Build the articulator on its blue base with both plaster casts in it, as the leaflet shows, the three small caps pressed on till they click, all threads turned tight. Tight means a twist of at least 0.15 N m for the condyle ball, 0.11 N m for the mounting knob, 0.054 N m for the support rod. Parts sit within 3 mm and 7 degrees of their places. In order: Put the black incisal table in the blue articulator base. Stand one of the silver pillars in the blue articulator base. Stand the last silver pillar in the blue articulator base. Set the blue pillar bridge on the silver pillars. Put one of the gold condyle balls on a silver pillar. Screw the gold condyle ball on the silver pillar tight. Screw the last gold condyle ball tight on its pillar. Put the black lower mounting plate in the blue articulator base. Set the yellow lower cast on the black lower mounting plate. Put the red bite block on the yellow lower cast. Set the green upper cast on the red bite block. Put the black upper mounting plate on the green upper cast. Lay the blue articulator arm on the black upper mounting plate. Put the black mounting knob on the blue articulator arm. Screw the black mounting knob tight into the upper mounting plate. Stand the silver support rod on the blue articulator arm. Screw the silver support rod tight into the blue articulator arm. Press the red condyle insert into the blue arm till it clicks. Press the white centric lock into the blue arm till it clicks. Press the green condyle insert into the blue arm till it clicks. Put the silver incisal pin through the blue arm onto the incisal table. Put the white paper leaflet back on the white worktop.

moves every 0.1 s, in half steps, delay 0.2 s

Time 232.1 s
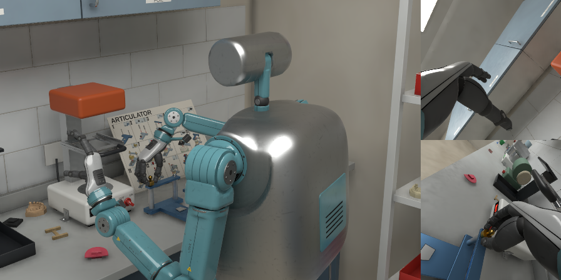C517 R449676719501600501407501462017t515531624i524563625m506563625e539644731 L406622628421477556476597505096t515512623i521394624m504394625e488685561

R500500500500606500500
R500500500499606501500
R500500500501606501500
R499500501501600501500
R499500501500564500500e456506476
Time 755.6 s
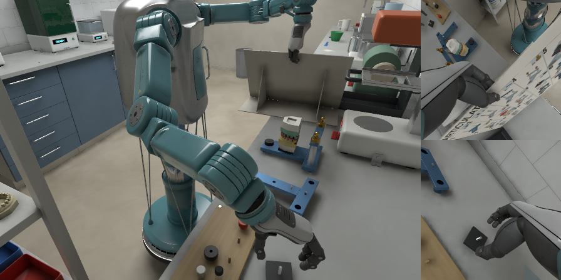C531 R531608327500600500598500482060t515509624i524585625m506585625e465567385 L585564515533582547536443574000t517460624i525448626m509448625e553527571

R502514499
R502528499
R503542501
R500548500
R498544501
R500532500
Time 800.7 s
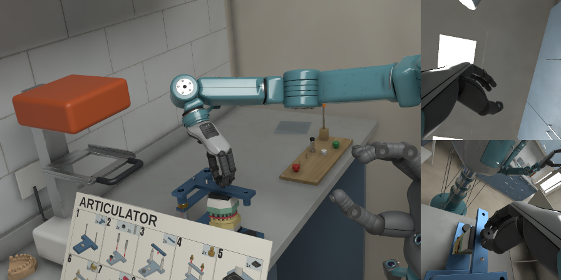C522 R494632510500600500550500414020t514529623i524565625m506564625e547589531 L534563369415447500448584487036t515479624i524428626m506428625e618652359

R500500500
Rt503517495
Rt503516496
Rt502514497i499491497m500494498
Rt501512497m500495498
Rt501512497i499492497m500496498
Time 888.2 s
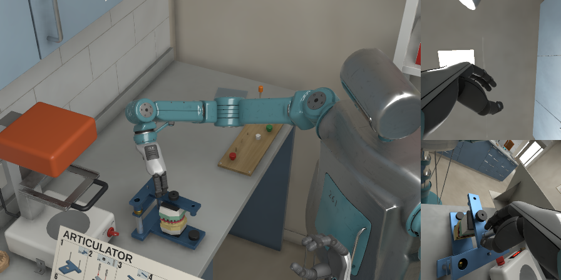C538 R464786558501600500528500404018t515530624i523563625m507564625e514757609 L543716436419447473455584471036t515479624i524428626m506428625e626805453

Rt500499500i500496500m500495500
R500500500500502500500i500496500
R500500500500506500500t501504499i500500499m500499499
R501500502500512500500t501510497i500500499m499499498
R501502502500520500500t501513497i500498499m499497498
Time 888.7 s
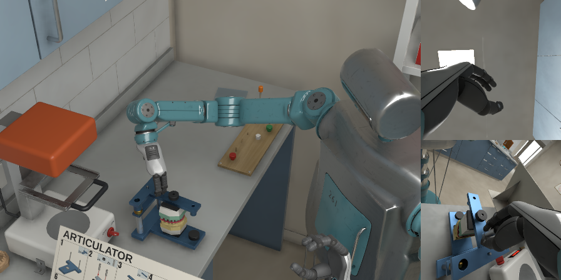C538 R464786558499600500525500403012t515531624i524558625m507558626e515757610 L543716436419447473455584471036t515479624i524428626m506428625e626805453

R500500500500550500500t501510497i499497499
R502500499500580500500m500495498
R502500499498592501500i499496499
R502500499497594499500
R500500500497594499500
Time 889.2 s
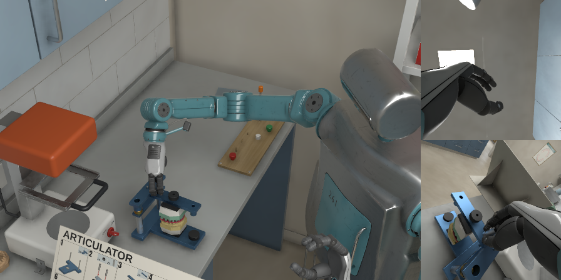C538 R464786558499600501472501404008t514535623i523559625m506559625e524758621 L543716436419447473455584471036t515479624i524428626m506428625e626805453

R502500499500594500500e520500519
R502500499500596500500
R499500498498596501500
R499500498498596501500
R499500498500590500500
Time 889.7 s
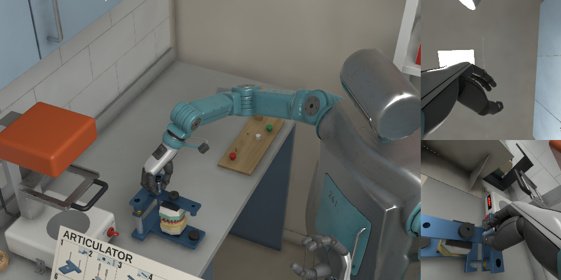C538 R464786558500600500408500461008t514535623i524559625m506559625e527759625 L543716436419447473455584471036t515479624i524428626m506428625e626805453

R499500498500556500500
R500498500500520500500
hold
Rt502506499
Rt502504499i499497499m500497499
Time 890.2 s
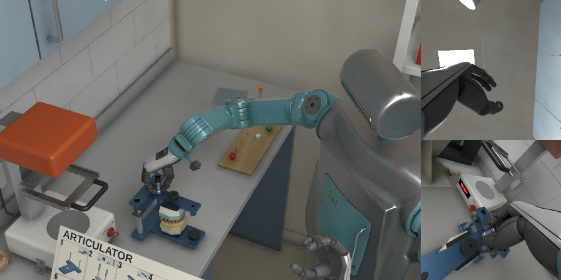C538 R464786558499600500400499502008t514535623i524559625m506559625e524764618 L543716436419447473455584471036t515479624i524428626m506428625e626805453

Rt502504499i499498499m500498499
R500500500t501502500i500499500m500499500
Rt500500499i500501500m500501500
R500498500500494500500t500499500i500501500m500501500
R500496500500486500500t500499500i500502500m500502500
R500494500500476500500t500498500i500503500m500503500
R500494500500464500500t500498500
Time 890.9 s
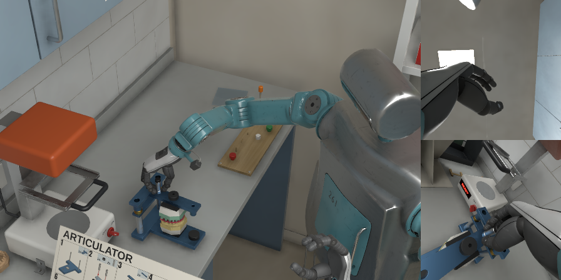C538 R464785558499600500400499497013t514533624i524561625m506561625e524763618 L543716436419447473455584471036t515479624i524428626m506428625e626805453

R500498500501438497500i500502500m500503500
R501502502501412497500t500498500i500502500
R501500502500402500500t501498500
R498498501498400501500
R498498501498400501500
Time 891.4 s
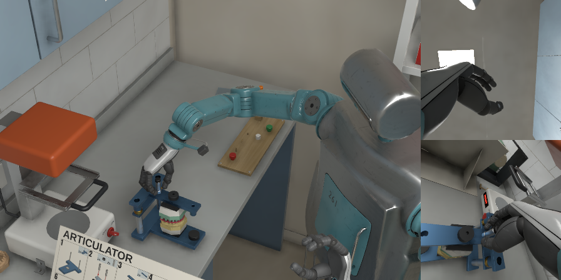C538 R464785558500600501421501438019t514530624i524564625m506564625e528757626 L543716436419447473455584471036t515479624i524428626m506428625e626805453

R498500501498400501500
R498502501500400500500
R499500498500402500500
R501500497500424500500
R501502497500450500500
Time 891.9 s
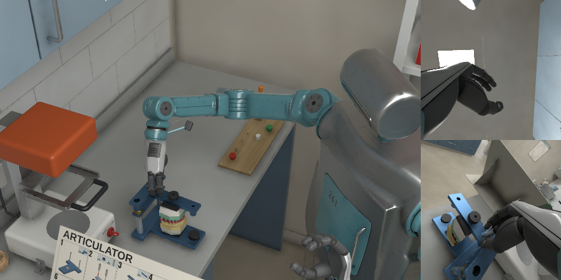C538 R464785558500600499502499400020t515529624i524565625m506565625e519757616 L543716436419447473455584471036t515479624i524428626m506428625e626805453

R500504500503472501500
R501504502503486501500
hold
R500502500
R500500500500500500500
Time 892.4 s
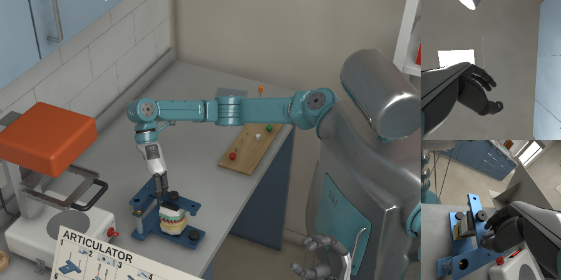C538 R464786558499600500528500404020t515529624i524565625m506565625e515757610 L543716436419447473455584471036t515479624i524428626m506428625e626805453

hold
Rt500502500i500498500m500497500
R497502499t500504500i500496500m500495500
Rm500495500
R500502500t500503500i500496500m500495500
R500502500502502499500t500498500i500496500m500496500
Rt500499500i500498500m500499499
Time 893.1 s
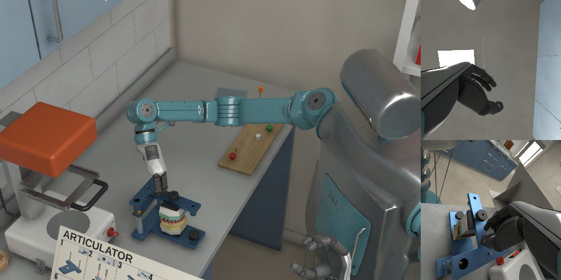C538 R464786558499600500528500404012t515532624i524560625m506559626e515757610 L543716436419447473455584471036t515479624i524428626m506428625e626805453

R500502500500504500500t500504499m500498499
R501500502500512500500t501508498i499499499m500497498
R501500502500522500500t501510497i499497498m500495498
R500500500500550500500t501506499i500498499m500496499
R500500500500578500500
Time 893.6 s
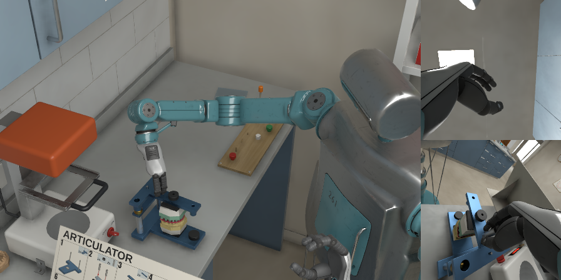C538 R464786558500600500519500402010t515533624i523558625m507558625e516757612 L543716436419447473455584471036t515479624i524428626m506428625e626805453

R501500502500592500500t500506499
R501500502500596500500t500507498i499497499m499495498
R500500500498596501500t500508498m499494497
R500500500498594501500
R500500500498594501500t501509497i499496499
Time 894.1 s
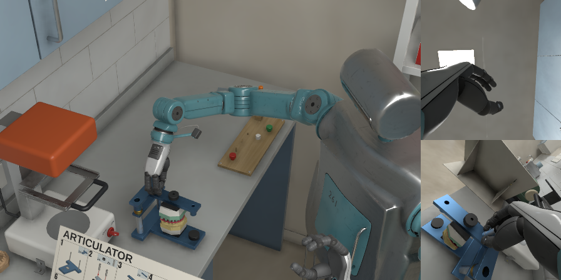C538 R464786558500600501441501419010t515533624i524559625m506558625e527756626 L543716436419447473455584471036t515479624i524428626m506428625e626805453

R501502497500596500500
R501500497500596500500
R499500498498590501500
R500500500500556500500
R500500500500520500500
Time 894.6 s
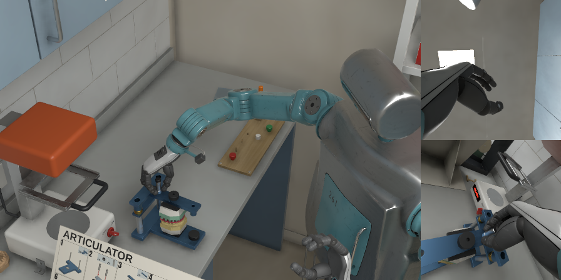C538 R464786558500600500400500493009t515533624i523558625m506558625e524761620 L543716436419447473455584471036t515479624i524428626m506428625e626805453

Rt500507498i500497499
Rt500506499i500498500m500495499
Rt500504499i500499500m500497499
Rt500502500m500499500
R500500500502498499500t500500499i500501500m500500499
R500498500502494499500t500499500m500501500
R500496500500486500500t500499500i500502500m500502500
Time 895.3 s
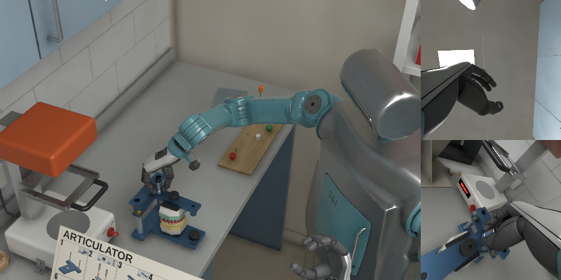C538 R464786558500600500400500502011t515532624i524558625m506558626e523762618 L543716436419447473455584471036t515479624i524428626m506428625e626805453

R500494500500476500500t500498500i500503500m500503500
R500494500500464500500t500498500
R500498500499438498500i500503500m500504500
R501502502499412498500
R499500503498402501500i500502500
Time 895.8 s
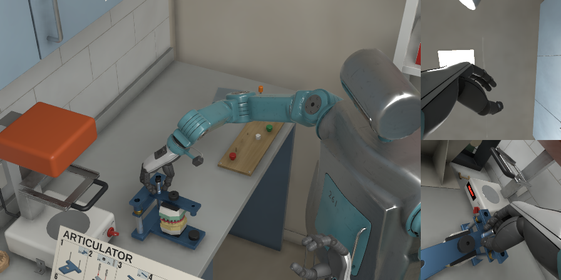C538 R464785558500600501402500478017t515530624i524562625m506562625e526758623 L543716436419447473455584471036t515479624i524428626m506428625e626805453

R498498501498400501500e499492503
R497498499497400499500i500501500
R499500498499400498500
R500500500500400500500
R500500500498402501500
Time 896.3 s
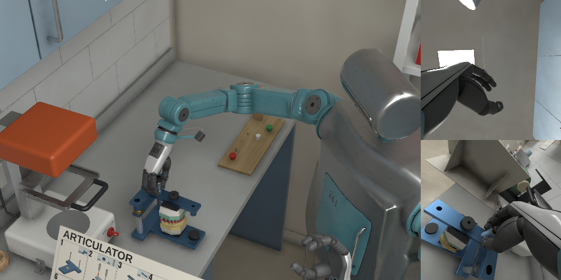C538 R464785558501600500457501410020t515529624i524564625m506564626e524756622 L543716436419447473455584471036t515479624i524428626m506428625e626805453

R499500498498424501500
R499502498500450500500
R500504500503472501500
R501504502503486501500
hold
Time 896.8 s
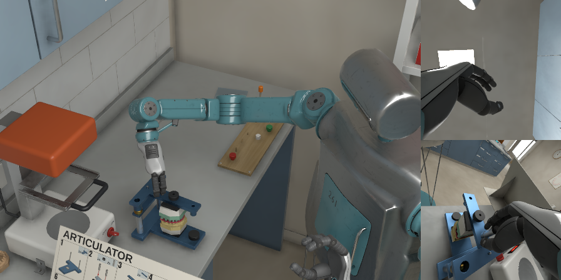C538 R464785558500600499524499403020t515529624i524564625m506564626e515756610 L543716436419447473455584471036t515479624i524428626m506428625e626805453

R500502500
R500502500500500500500
hold
R500500500
Rt500502500i500498500m500497500
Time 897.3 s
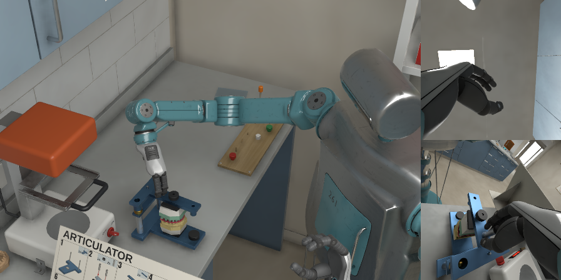C538 R464786558500600500528500404020t515529624i524564625m506564626e514756609 L543716436419447473455584471036t515479624i524428626m506428625e626805453

Rt500505500i500496500m500494500
R500500500500502500500i500496500
Rt500504500i500495500m500495499
R500502500500502500500t500499500i500495500m500497500
R500502500500502500500t501502499i500500499m500498499
R500500500500504500500t501507498i499499499m500497499
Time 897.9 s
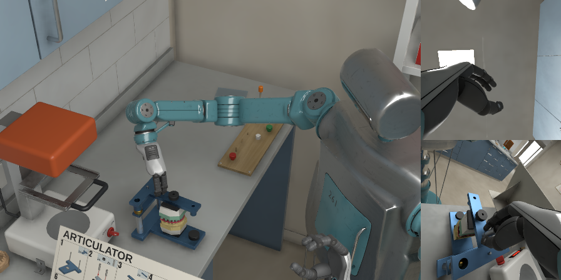C538 R464786558500600500527500404011t515533624i524559626m506558626e515756610 L543716436419447473455584471036t515479624i524428626m506428625e626805453

R501500502500510500500t501510497i499499499m500497498
R500500500500522500500i499497499
R500500500500550500500t501508498m500496498
R500500500500580500500
R503500501500592500500t501508498i500496499
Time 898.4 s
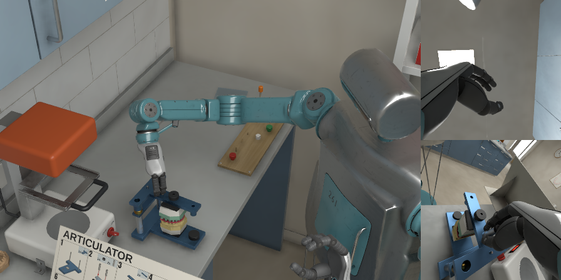C538 R464786558500600500507500400009t515535624i523559625m507558625e518757614 L543716436419447473455584471036t515479624i524428626m506428625e626805453

R503500501500594500500m499495498
R502500499500596500500
R502500499498596501500
R500500500498594501500
R499500498500594500500
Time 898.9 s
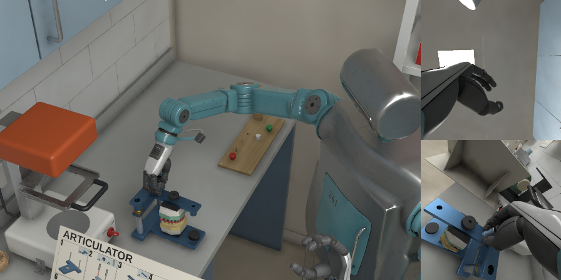C538 R464786558500600501427501431008t515535624i524559625m506557625e528755627 L543716436419447473455584471036t515479624i524428626m506428625e626805453

R499500498500596500500
R499500498501590502500t500509497
R499498498501558502500
hold
hold
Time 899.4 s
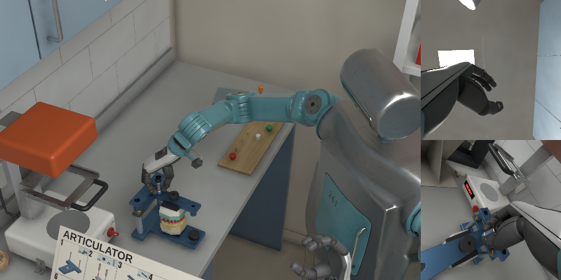C538 R464786558500600500400500501008t515535624i524559625m506557625e523761619 L543716436419447473455584471036t515479624i524428626m506428625e626805453

hold
Rt501506498i499497499m500496498
R500500500500498500500t500502500i500499500m500499500
R500498500500494500500t500499500i500501500m500501500
R501496502499488498500t500499500
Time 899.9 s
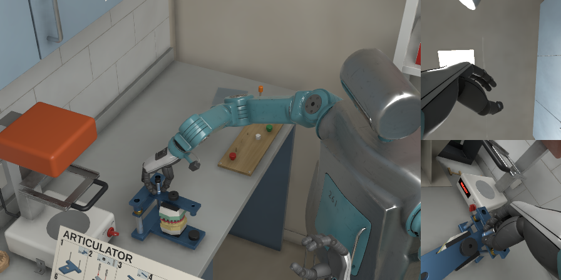C538 R464786558500600500400500502009t515534624i524559625m506558625e523761618 L543716436419447473455584471036t515479624i524428626m506428625e626805453

R500494500499476498500t500499500i500502500m500502500
R500494500500462500500t500498500i500503500m500502500
R501496502500438500500t500497500i500503500m500504500
R501500502500414500500m500504500
R500500500500402500500t500498500i500502500
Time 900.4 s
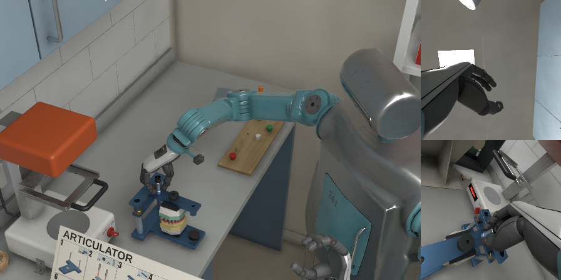C538 R464785558500600501404501471015t515532624i524562625m506561625e526758624 L543716436419447473455584471036t515479624i524428626m506428625e626805453

R498500501499400498500m500502500
R498498501497400499500t500499500
R498500501497398499500
R500500500498398501500
R499500498500402500500
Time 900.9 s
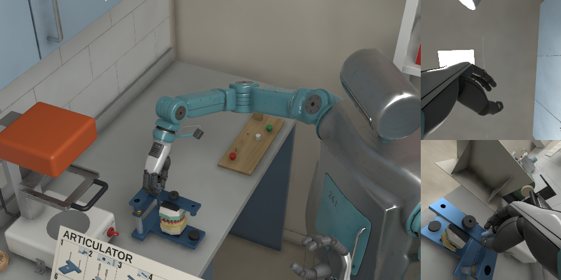C538 R464785559501600500466501406020t515530624i524564625m506565625e524755623 L543716436419447473455584471036t515479624i524428626m506428625e626805453

R499502498500426500500
R501502497500450500500
R503504501503472501500
R500504500503486501500
R498504501
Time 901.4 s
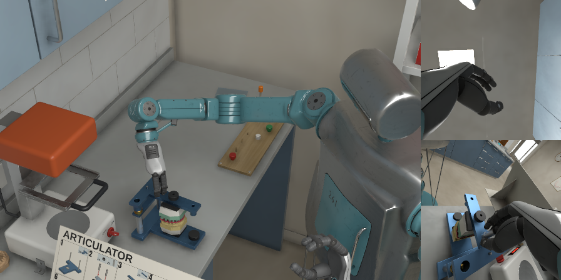C538 R464785558500600500525500403020t515529624i524564625m506565625e515756611 L543716436419447473455584471036t515479624i524428626m506428625e626805453

hold
R500502500500500500500
hold
Rt501502500i500498500m500497500
Rt501504500i500496500m500495500
Rm501495500
R501502497t500503500i499496500m501495500
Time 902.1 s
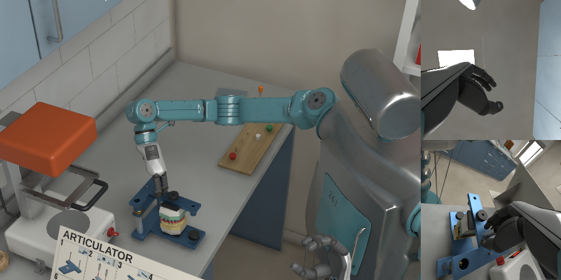C538 R464786558500600500528500404018t515530624i524563625m506563625e514756610 L543716436419447473455584471036t515479624i524428626m506428625e626805453

R501502497500502500500t500503500i500496500m500498500
Rt500501500i500501500
R500502500500504500500t500505499i500500499m500498499
R500502500500510500500t501509497i499498499m500496498
R500500500500522500500t501510497m500495498
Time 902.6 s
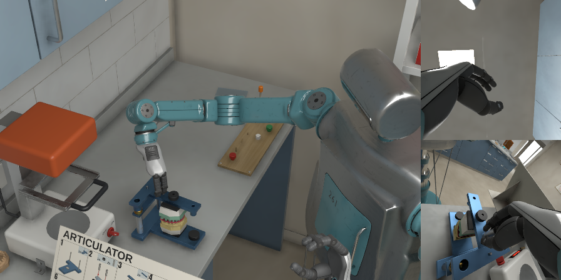C538 R464786558500600500527500404012t515532625i524559625m506559626e515756610 L543716436419447473455584471036t515479624i524428626m506428625e626805453

R500500500500552500500
R500500500500580500500i499497499m499495498
R501500502500592500500t501509497i499496499
R500500500498594501500
R500500500498594501500
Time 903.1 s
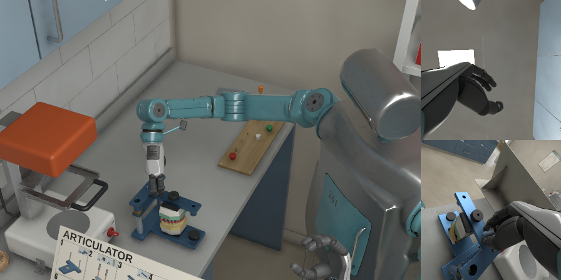C538 R464786558500600501481501402009t515535624i523558625m506558625e523756622 L543716436419447473455584471036t515479624i524428626m506428625e626805453

R502500499498594501500
R502500499500596500500
R499500498500596500500
R499500498498596501500
R499500498498590501500
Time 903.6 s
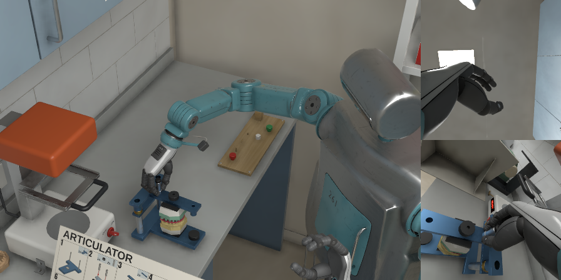C538 R464786558500600501412500452008t515535623i523558625m506558625e527756626 L543716436419447473455584471036t515479624i524428626m506428625e626805453

R500500500500556500500
R500500500502522499500
hold
hold
R500500500499498498500t500506499i500497499m500497499
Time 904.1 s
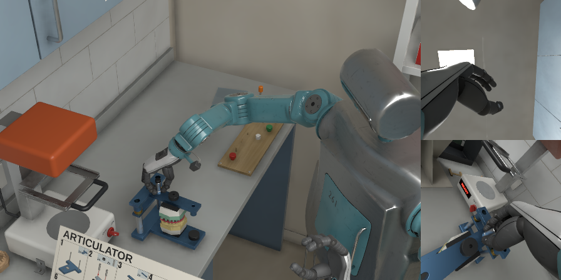C538 R464786558499600500400499503008t515535623i523558625m506558625e523761618 L543716436419447473455584471036t515479624i524428626m506428625e626805453

Rt500502500i500499500m500499500
R500498500500494500500t500499500i500501500m500501500
R500496500500486500500i500502500m500501500
R500494500500476500500t500498500i500502500m500502500
R500494500500464500500t500498500i500503500m500502500
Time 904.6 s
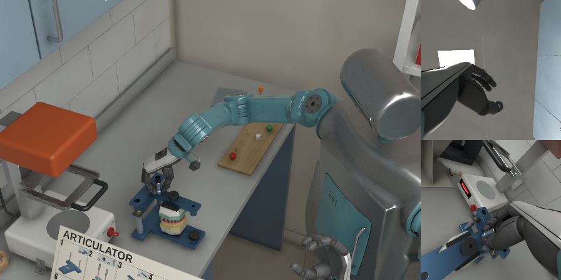C538 R464786558500600500400500499011t515533624i524559625m506559626e523760620 L543716436419447473455584471036t515479624i524428626m506428625e626805453

R500498500500438500500t500497500m500503500
R501500502500412500500t500499500
R501500502500402500500t500499500i500502500m500503500
R498498501499400498500t500499500
R497498499497400499500
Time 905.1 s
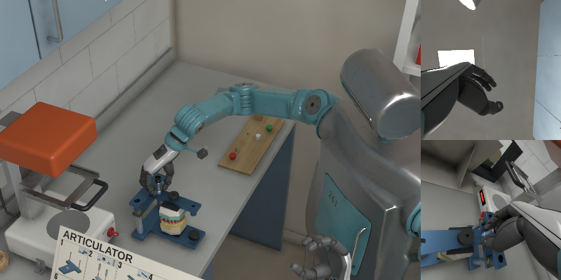C538 R464785558500600501416501446017t515531624i524563625m506563626e528754627 L543716436419447473455584471036t515479624i524428626m506428625e626805453

R497498499498398501500t500499500i500501500
R498500501498398501500t500499500
R500500500500404500500
R501502497500426500500
R501502497500450500500
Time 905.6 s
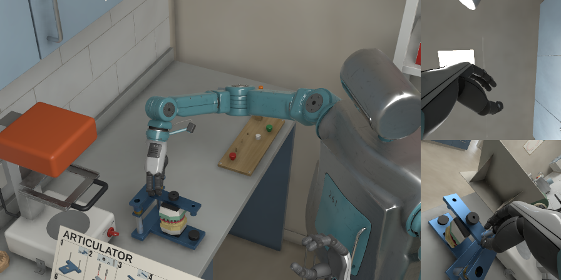C538 R464785558500600499493499400020t515530624i524564625m506564626e519756617 L543716436419447473455584471036t515479624i524428626m506428625e626805453

R500504500501472502500
R501504502503486501500
R501504502502494499500
hold
hold
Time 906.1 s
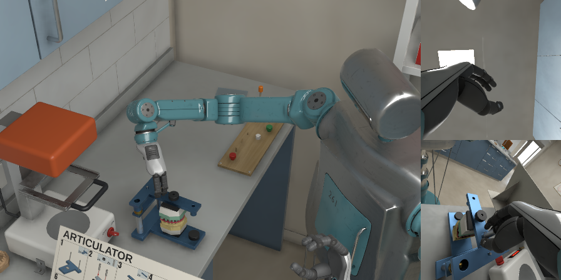C538 R464786558500600500528500404020t515529624i524564625m506564626e514755610 L543716436419447473455584471036t515479624i524428626m506428625e626805453

hold
Rt500504500i500496500m501494499
R499502498
R499502498501502502500i500496501m500495500
Rt500498500i500496500m500496500
R500500500500502500500t500499500i500497500m500499500
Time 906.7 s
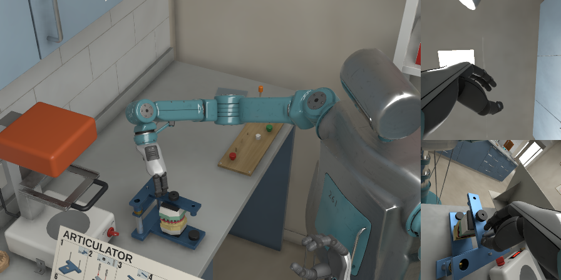C538 R464786558500600500527500404013t515532624i524561625m507559625e515756610 L543716436419447473455584471036t515479624i524428626m506428625e626805453

R500500500500506500500t501504499i500499499m500499499
R498500501500512500500t501506499i500499499m500498499
R498500501500520500500t501505499i500500499m500499499
R500500500500550500500i500499500m500498499
R500502500500580500500t500505499i499498500m500497499
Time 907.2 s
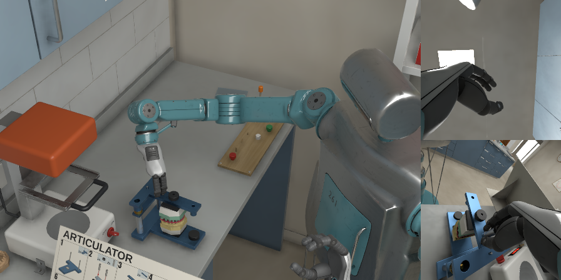C538 R464786558500600500519500402011t515532624i524559625m507558625e516756612 L543716436419447473455584471036t515479624i524428626m506428625e626805453

R503500501500592500500t500506499
R503500501500594500500t501507499i499497499m499497499
R502500499498594501500t501507498i499496498m499496498
R502500499498594501500t502508498
R502500499498596501500
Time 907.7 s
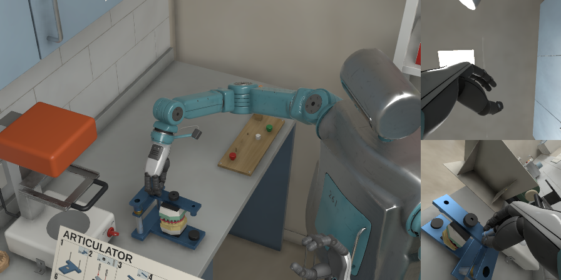C538 R464786558500600501441501419009t514534624i523558625m506557625e527754626 L543716436419447473455584471036t515479624i524428626m506428625e626805453

R499500498498596501500
R499500498500596500500
R499500498500590500500
R499500498500556500500
R499500498500520500500
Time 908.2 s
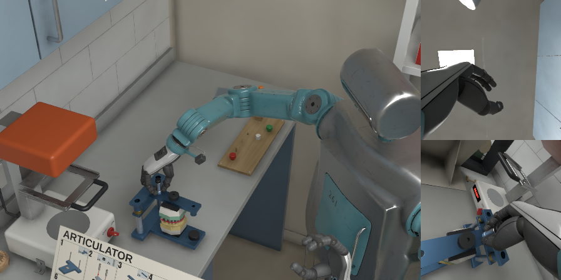C538 R464786558500600500400500493008t514534624i523558625m506557625e524759621 L543716436419447473455584471036t515479624i524428626m506428625e626805453

R500500500502504499500
hold
hold
Rt501506498i500497499m500497499
R500498500500498500500t500502500i500499500m500499500
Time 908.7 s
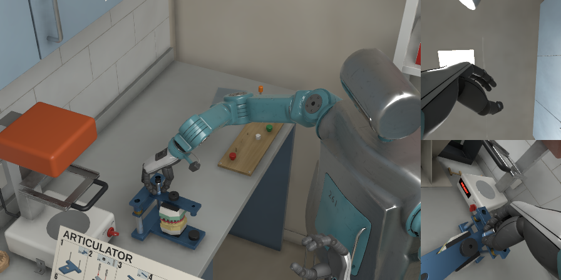C538 R464786558500600500400500502008t514534624i523558624m506557625e523760619 L543716436419447473455584471036t515479624i524428626m506428625e626805453

R499498498500494500500t500499500i500501500m500501500
R499496498500486500500t500499500i500501500m500501500
R500494500500476500500t500498500i500502500m500502500
R500494500500464500500t500498500i500503500m500502500
R500498500500438500500t500497500m500503500
R501500502499412498500i500502500m500504500
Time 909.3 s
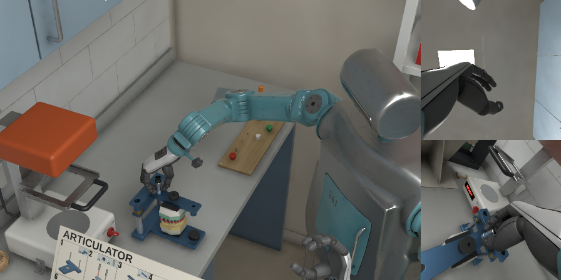C538 R464785558500600500401500484014t514531624i524561625m506560625e524758622 L543716436419447473455584471036t515479624i524428626m506428625e626805453

R501500502499402498500t501499500i500502501
R498500501500400500500i500502501m500503500
R498500501498400501500
R498500501497400499500i500501500
R500500500500398500500
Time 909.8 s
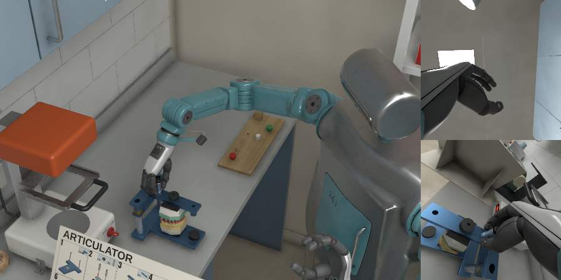C538 R464785558500600501449501414020t515529624i524564626m506565625e526753626 L543716436419447473455584471036t515479624i524428626m506428625e626805453

R499500498500402500500
R501500497500424500500
R502502499500450500500
R501504502503472501500
R500504500503486501500
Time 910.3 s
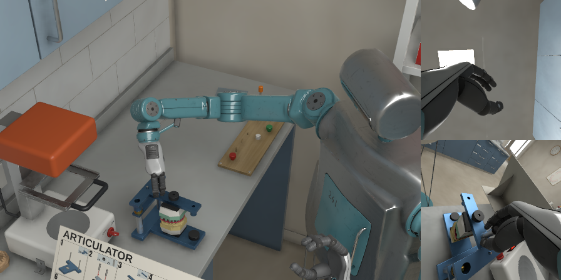C538 R464785558500600499522499402020t515529624i524564625m506565625e515755612 L543716436419447473455584471036t515479624i524428626m506428625e626805453

R500504500
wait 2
Rt500503500i500497500m501498500
R500502500t500505500i500495500m501496500
R500502500499502498500t500505500i500495500m500495500
Rt501500500i500494500m500495500
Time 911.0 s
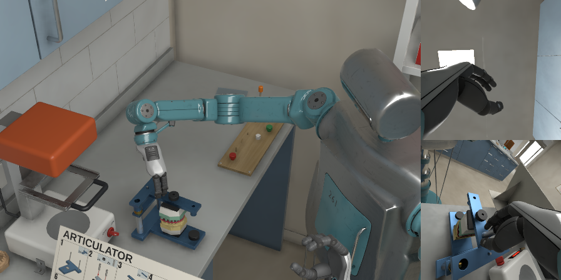C538 R464786558499600500528500404018t515531624i524563626m506564625e514755610 L543716436419447473455584471036t515479624i524428626m506428625e626805453

R500502500500502500500t500499500m500495500
R500502500500504500500t501504499i500499499m500500499
R500500500500512500500t501510498i499499499m500500499
R501500502500522500500t501513496i499497498m500498498
R500500500500550500500
